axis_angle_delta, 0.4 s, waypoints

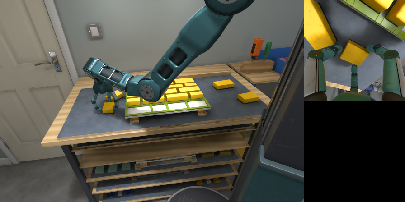R 579 -30 925, 0 0 -100, -55 84 0, 72, tips 0 -44 153, 38 22 153, -38 22 153. Base. Camera 12 450 1404, 45 -70 -55, -86 -50 -5

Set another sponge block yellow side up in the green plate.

position: 0.0 0.0 0.1; rotation: -0.71 -0.49 0.50 0.8; gripper: 4.5; thumb: 0.0 1.0 -0.1; index: -1.0 -0.6 -0.1; middle: 1.0 -0.6 -0.1
